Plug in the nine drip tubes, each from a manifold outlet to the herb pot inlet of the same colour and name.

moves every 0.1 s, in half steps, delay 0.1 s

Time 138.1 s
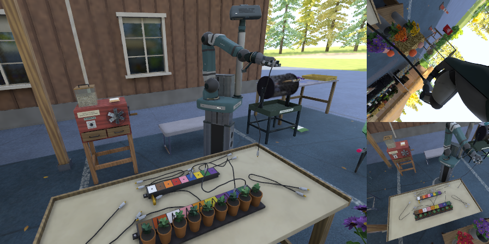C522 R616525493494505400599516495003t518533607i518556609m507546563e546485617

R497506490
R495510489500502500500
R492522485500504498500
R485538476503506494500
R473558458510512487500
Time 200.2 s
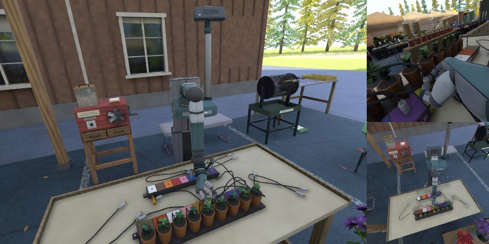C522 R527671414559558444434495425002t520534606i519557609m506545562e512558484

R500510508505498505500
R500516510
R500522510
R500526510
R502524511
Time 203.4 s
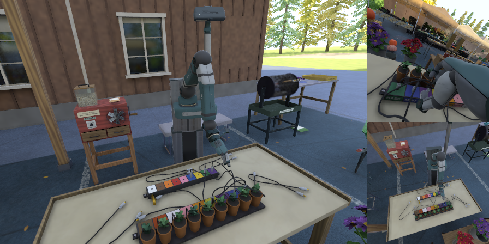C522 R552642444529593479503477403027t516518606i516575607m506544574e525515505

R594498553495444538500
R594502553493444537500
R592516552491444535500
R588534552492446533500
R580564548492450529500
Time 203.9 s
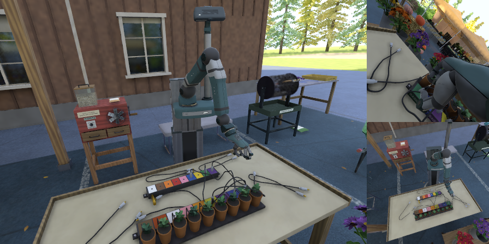C522 R575643457505598482557482420027t516518606i516575607m506544574e537513513

R573588545491454525500
R567602542491458523500
R560600538492462519500
R545580531493472515500
R528554522496480509500
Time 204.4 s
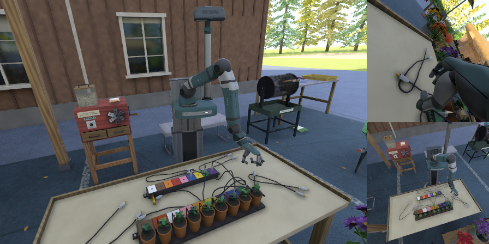C522 R592664468491596473587495450027t516518606i516575607m506544574e554530511

R514526511
R507508505
R504500503500500500500
hold
R500500500t501505500i501494500
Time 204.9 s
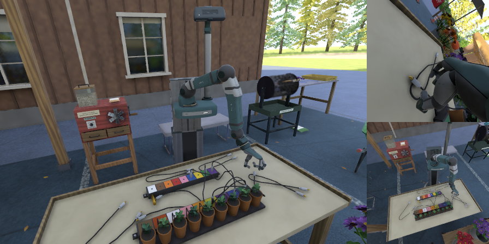C522 R596672470489595471591498458027t516518606i516575607m506544574e558536511

R502512498498496502500t501511500i501489500
R505524497495492505500t501511500i501488500
R505534497495490505500t501508500i501489501
R502536498495494503500t501504500i501495500
R500532498t501505500i501495500
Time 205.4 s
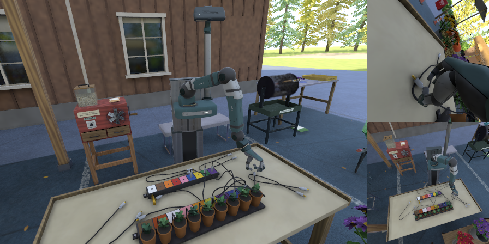C522 R597676470488594468593499463010t517528606i518563608m506544574e560540510

R500528500t500506500i500496500
R500520500t499499500i500498500
R500510500t500498499i501495499m500500498
Rt500500498i501494497m500500497
R500502502t501504498i501492497m500500497
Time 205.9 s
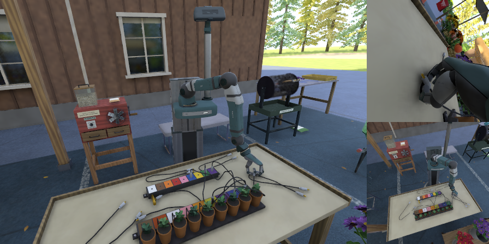C522 R597682469488593467593499464005t517531606i518559608m506544574e561546509

Rm500500497
R500502500i501494498m500500497
Rt500504498i501493497m500500497
Rt500504498m500500497
Rt500504498m500500497
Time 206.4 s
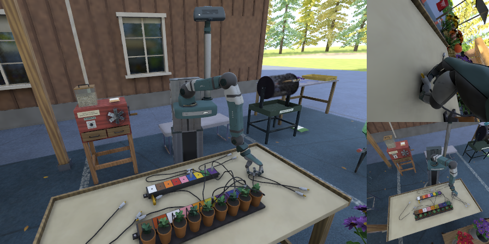C522 R597682470488593467593499464002t518533606i519556608m506544569e561546509

R500504500
R500502502m500500497
R496496509500498502500
R492490521
R482484539500496500500m500501498
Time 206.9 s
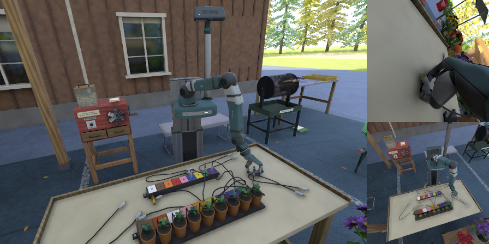C522 R597682470488593467593499464002t518533606i518557608m507544565e561546509

R475482556500496500500i501493497
R471496564500494500500t499503498
R474512562500494500500
R481518547500496500500t500502499i501494498m500500501
R488518532502498500500t501501499i501495498m500500502
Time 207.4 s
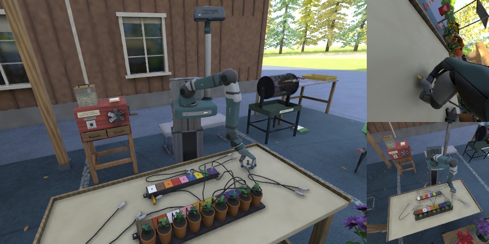C522 R591680484489593466595499468002t517534606i518557609m507545563e563542512

R493514517509508498500t501500499m500499504
R497508506518522493500m500499504
R498506498527538485500t501499500i501496498m500499504
R499504496532550480500t500503501i500504500m500498505
R498502498535556476500t500503501i499506501
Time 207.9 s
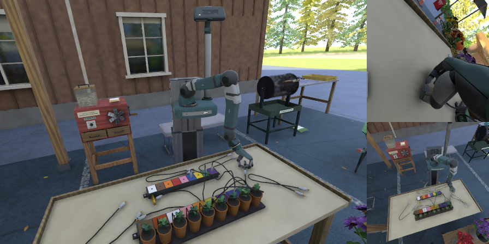C522 R589683488491597478590498456000t518533606i519553607m507543567e563544512

R498502498534558472500i499507501m500499504
R498502498528558469500t500502500i499504501
R496502499525556466500
R498502502524556462500i500499500m500501501
R498502502521554457500t500501499i500498499m500502502
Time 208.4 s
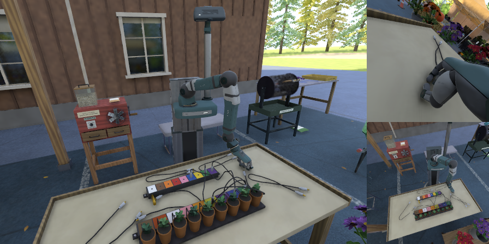C522 R590684489513599506556498417000t518537606i518560608m507542572e562545510

R498504502517552452500t501503498i501496498m500501499
R496504499514548450500t500499501i500499500m500501501
R498502500510538457500
R498502500506526467500
R500502502501512482500t500497501
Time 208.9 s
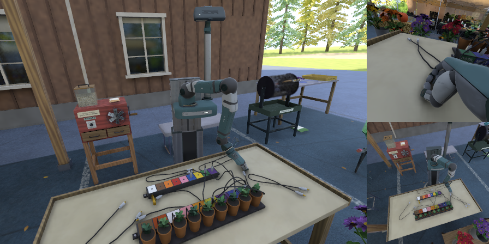C522 R591684490554584506514498401000t518538606i519557608m507543573e562554507

R500502500499504494500t499497501
R500502500
R500502500500500500500
hold
Rt499493501i499505500
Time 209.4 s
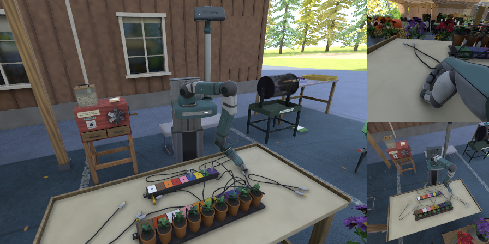C522 R591683490562579504508498400000t518537606i518558608m507544574e562557507

Rt498479501i498519499
R500502500t495476500i497523499
Rt496477499i498520498
Rt496485498i499505500
Ri500498500
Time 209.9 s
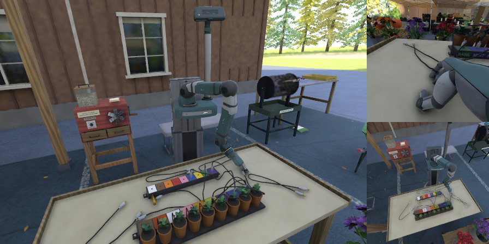C522 R591683490562579504508498400029t517517607i516579607m507544574e562557507

R500506502i501495501
Rt498495496
Rt498496496
Rt499497496
Rt499498496
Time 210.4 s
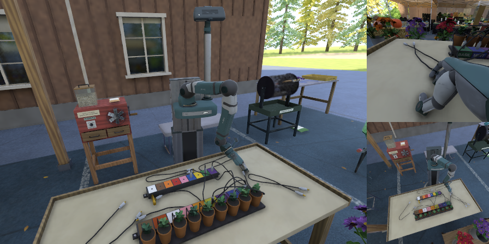C522 R591683490562579504508499400032t516513607i517576607m507544574e562557507

Rt499498496
R498504498t499499496
R499490496498498502500
R499472494495496505500t498499496
R498450491489486514500t500500498
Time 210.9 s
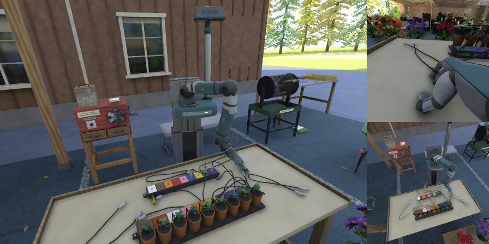C522 R591682490561579504509498400029t516516607i517576607m507544574e562556507

R498436487481476525500t501501499
R499442484473468533500t501500500
R500460480470460541500
R502480480469456543500
R502490480469456543500
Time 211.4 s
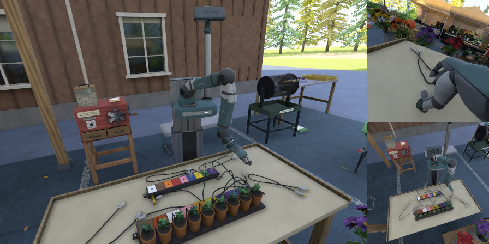C522 R590670486541591500533485407027t516518606i517576607m507544574e558539509

R500496482469454543500
R500498480469454543500
R500504482472452541500
R500508482472452541500
R498518481472452539500
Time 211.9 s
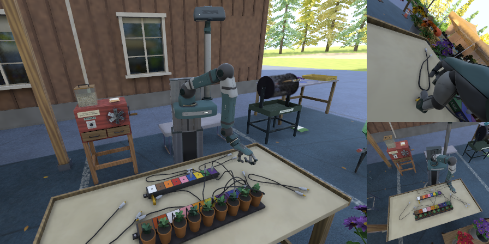C522 R589669480506598483573484434027t516518606i517576607m507544574e557534511

R497526485473456535500
R498528487480464529500
R500522492486476520500
R499512496492488509500
R500504500497496504500
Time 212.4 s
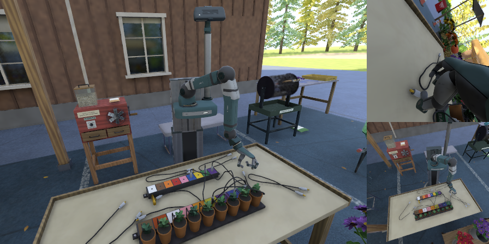C522 R588675476488592462594498465027t516518606i517576607m507544574e558538510

R500500500
hold
R496500497t500504500i500496500
R485506491492496500500t501512500i501488500
R474512487483492503500
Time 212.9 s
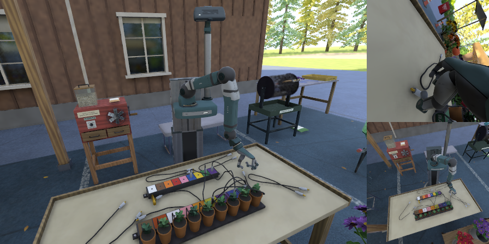C522 R587675475488591461594499467027t516518606i517575607m507544574e558539510

R472518486483492505500i501488500
R478520490487494504500t501504500i501495500
R489524494t501503500i501495500
R494526497t500505500i500496500
R498520498t500501500i500499500
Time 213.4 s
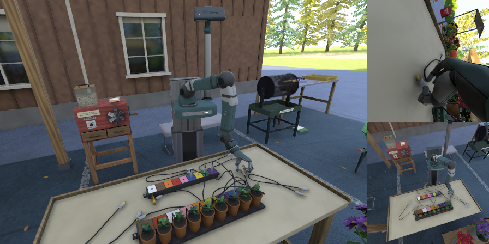C522 R582680472488586450596498473007t518531607i518562608m507544574e557545506

R500510500t500499499i500496499m500500499
R500504500i500499500m499500500
Rt500501499i500497499m500500499
R500502500t501504498i501496498m500500497
R500502500t501506498i501495497
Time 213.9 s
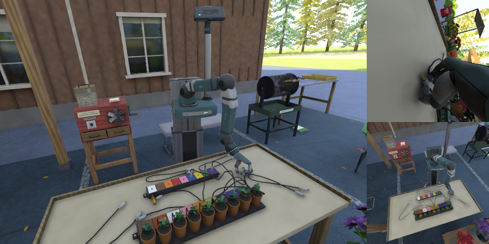C522 R582683472488586450596498473005t517531606i518558607m506544573e558548505

R498502500507508497500i501494498m500500497
R498502502518518493500m500500497
R498502502531532488500i501495498m500500497
R498502502540544481500t500504498i501494497m500500497
R495502503541552477500t500505498i501493497m500500497
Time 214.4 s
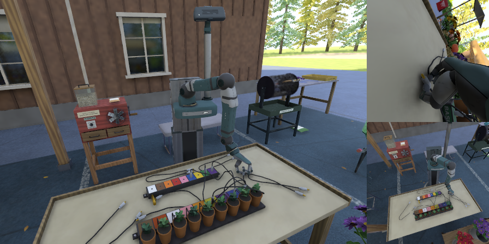C522 R582683473487592462592497461002t518534605i518558608m507544569e557546505

R495502503538554475500m500500497
R495502503532554472500m500500497
R496504501528556469500
R495504503527556467500
R495504503523556464500m500501498
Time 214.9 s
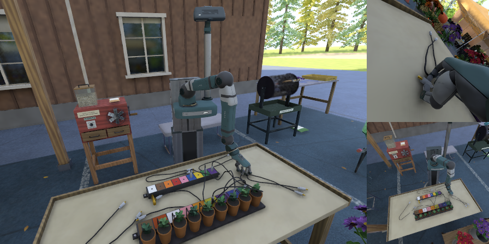C522 R582684475502600497562497422001t517534605i518558608m507544564e555544504

R495504505520554461500
R495504505517552456500
R497504506512550451500
R497504506508546449500
R495504507504536456500
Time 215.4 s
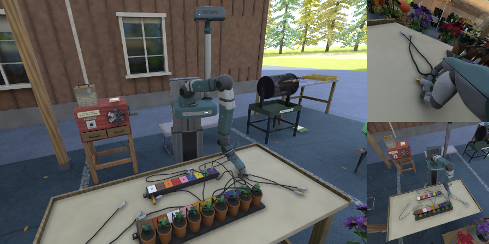C522 R583684477539592504518497402002t517534606i518558608m507545562e554549502

R497504507503526466500
R497504506502514480500
R498504502500506492500
hold
hold
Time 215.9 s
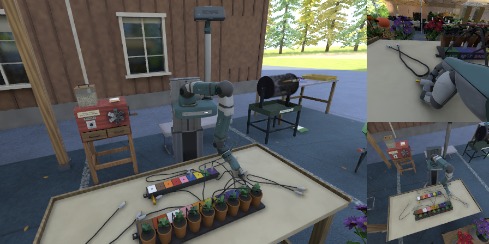C522 R583683477561579497497498400002t517534606i518558608m507545562e555556501

Rt502506498i502491496m500500501
Rt502512494i503486492m500500502
Rt503519489i504480487
Rt504521487i505479485
Ri505479486m500500499
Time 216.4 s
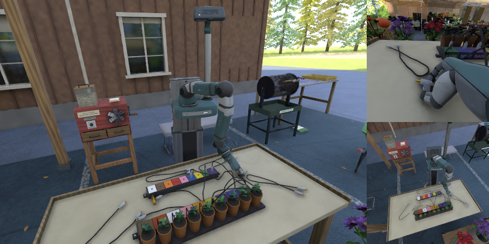C522 R583683477561579497497498400002t517534606i519557608m507545564e555557501

R498490500
R498472498498498502500
R499442494493494507500
R498414489488488512500
R499394485482482517500t503521487i504481487
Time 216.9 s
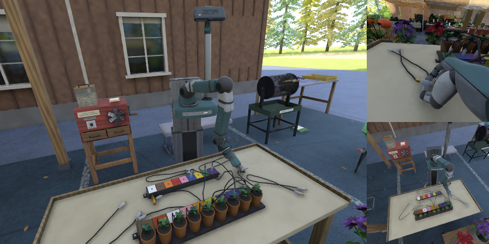C522 R583675476559581496500495400001t518534606i519556607m507545563e554551501

R501388484479478522500t502517490i503484490m500501499
R500386482477476524500t502513493i503487493m500501498
R498386479477476526500t501510495i502490495
R494386478474476528500
R488386477472474531500t501511494m500500501
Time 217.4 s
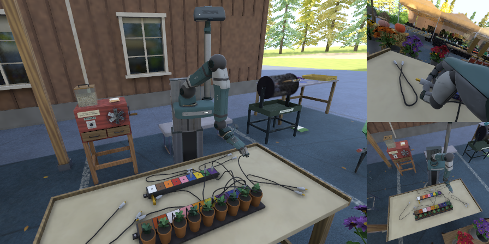C522 R582646471542590489522478405002t518534607i520556608m507546561e545522510

R484388477471472533500
R483392474471472535500
R476406475470474537500
R464422477468474539500
R447448479465474542500
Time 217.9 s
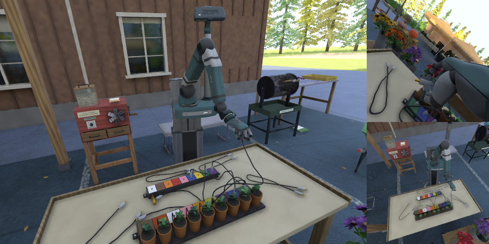C522 R576619464517594471553466422002t517534607i522556608m507546562e531499527

R434470483464474548500
R424486483466476548500t503511494
R418496484466480548500i499489493
R411512487471488543500i499489494
R407526488479494537500
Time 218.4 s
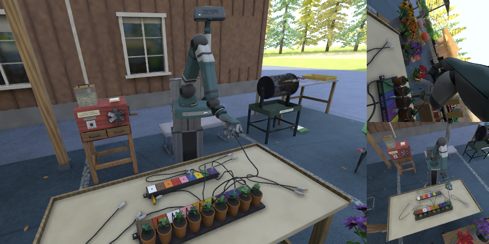C522 R557613459489582444580474445002t518534607i522556608m507546562e523494532

R402538489484502530500
R400546493487506526500t502512494i497489493
R401554497490508522500t503514492i498487491
R406560502492510519500t503517491i497485490
R415568510495512513500t505519489i498483488
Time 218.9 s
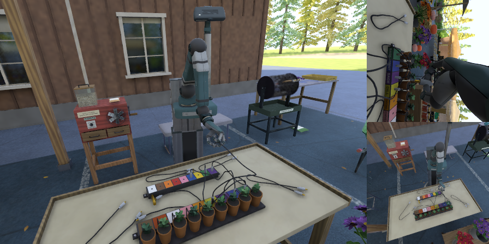C522 R532624458468569435583487446002t517534606i522556608m507546562e519500520

R423576520497514506500t504521487
R428584533500516502500t503518490i503484490
R434588544500516500500t502514493i502488493m500500499
R445592544500514500500t502510495i502491495
R454596538500512502500i501490495
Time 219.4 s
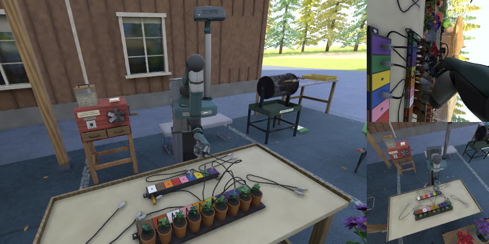C522 R513645466458567439576489436002t519534606i520556608m507546562e514520499

R470590519i500489494
R485582503500504500500
R501558482i502490494m500500501
R510536467500498500500t501513494i500487492
R513518466t499514493
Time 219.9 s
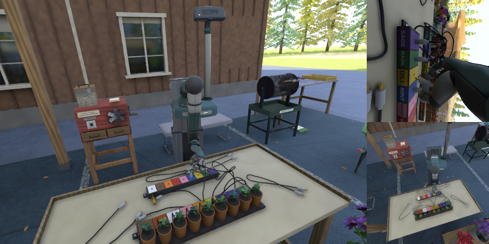C522 R508665467455567441573489433002t520534606i521556608m507546562e511546486

R511508474500498500500t499511495i501489494
R507500485t499511494
hold
R500500498
hold
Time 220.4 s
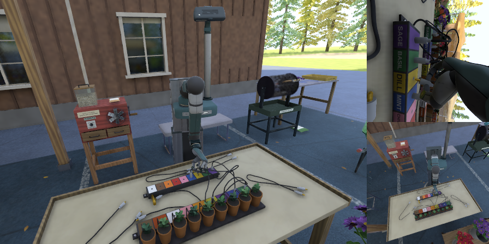C522 R510666462456567440574489434002t517534606i522556608m507546562e513546486

Rt502514493i500487492
Rt501511494i499489493
R498500498498500502500
R497502493490500500500i502489494
R498504491486500499500
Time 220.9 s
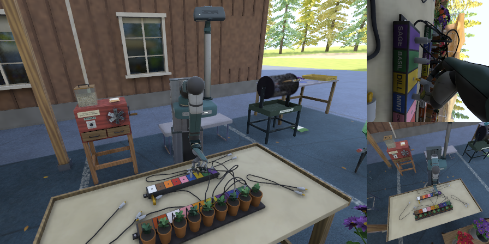C522 R511666462456566439574488434002t517534606i518556608m507546562e513547486

R499506494490500500500
R499506496
R498508500
R498508502t502513494i503488493
R501506506t502515492i503485491
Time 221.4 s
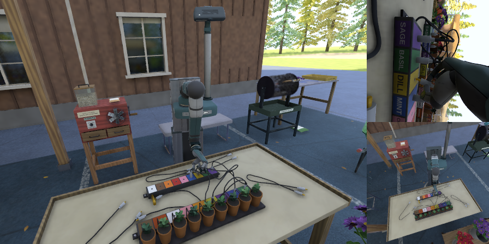C522 R511668461456562435574484435002t517534606i518556608m507546562e513552485

R504506513500498500500t503517490i504484489
R505506517t503519489i504482488
R504508519502498502500t504521487i504480486
R507506518502496502500t504522486i505479485
R507506518
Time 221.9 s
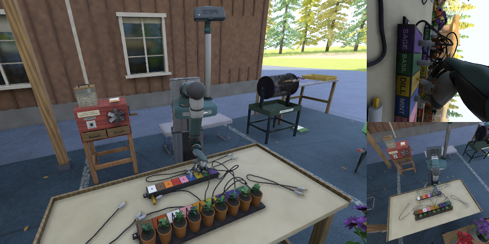C522 R512668463457563435575484436002t516535606i519556608m507546562e514553485

R504508511
R499508504
hold
R500508502
hold
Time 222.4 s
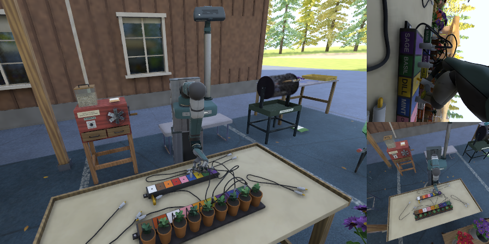C522 R512668465458563435575484436001t516535606i519556608m507546562e515554485

hold
R500500502
R498494500
R492488488498502502500
R486486477498504502500
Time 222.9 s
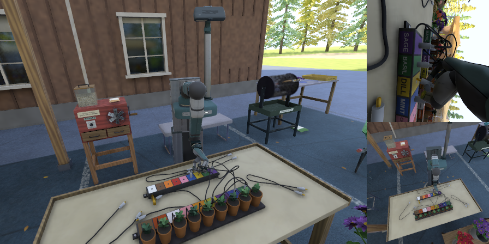C522 R512667464458563435575485436001t516535606i519556608m507546562e515553485

R490490480t504521487i504480486
Rt504517491i504483490m500500499
Rt503513494i503487493
Rt502511495i502489494
hold
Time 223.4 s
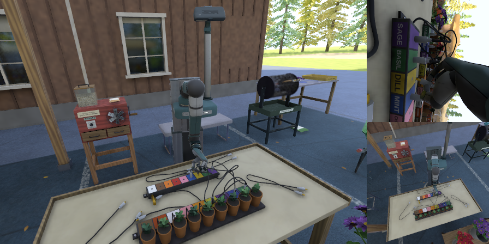C522 R511666461456562435574484435002t517534607i518556608m507546562e513550485

Rm500500501
hold
hold
R498502502
hold
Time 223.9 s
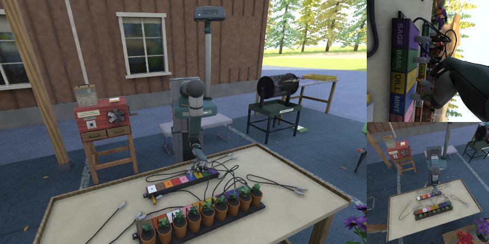C522 R511666461456562435574484435002t516534607i519556608m507546562e513550485

R500500500
hold
R500502500504500501500
R500508502512500500500
R502510502514500501500
R502506502
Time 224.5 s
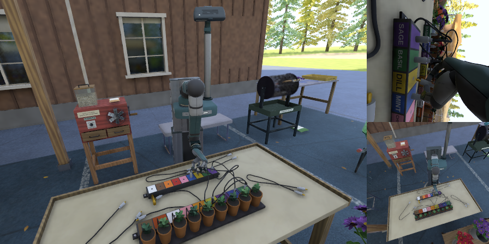C522 R510667462456564437574487434002t516534607i519556608m507546562e513549486

R500506502t503514493i502487492
R500508500t503516491i502485490
R500510502t503518490i503483489
R502506509t503520488i504481487
R506504513500498500500t504522486i504480485
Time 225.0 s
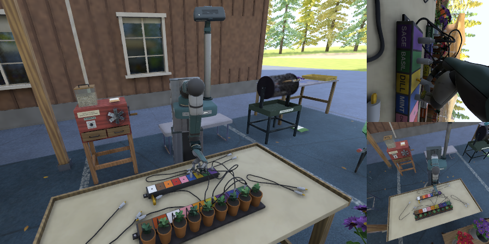C522 R511669462456566440574489434002t516534607i519556608m507546562e513549486

R507504516t505523485i505479484
R507506518502496502500i505479485
R507506518
R507506516
R504506509
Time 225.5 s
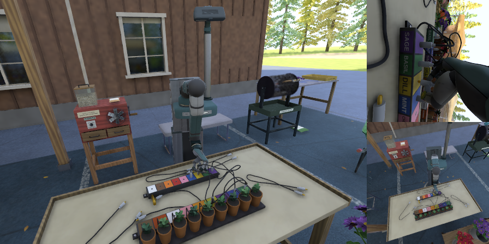C522 R512669465457567439575490435002t516535606i518557609m507546562e514550486

hold
R501504504i505478483
hold
hold
R499510504
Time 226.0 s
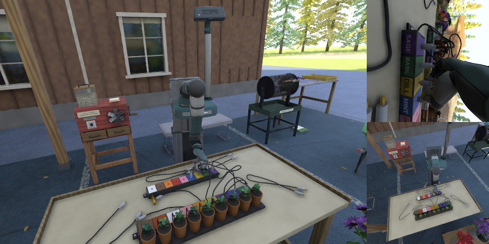C522 R512669465457567439576489435002t516535607i518557609m507546562e515550486

R499516504
R499520504
R499524506
R497528507
R498528510
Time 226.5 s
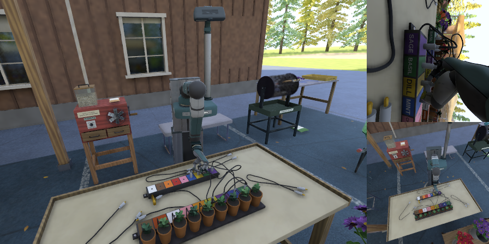C522 R512671465457567439575489435002t515535606i518557609m507546562e515552485

R496530509
R497524507
R497510506
R498498502
R498496502
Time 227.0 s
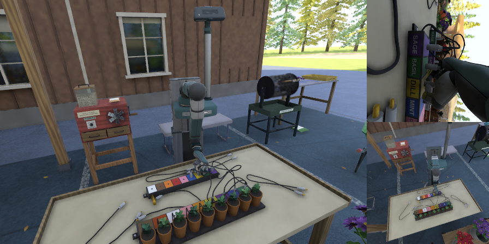C522 R513673466458567439575489435001t513536606i518558610m507546562e515554485

Ri506476481
hold
hold
hold
hold
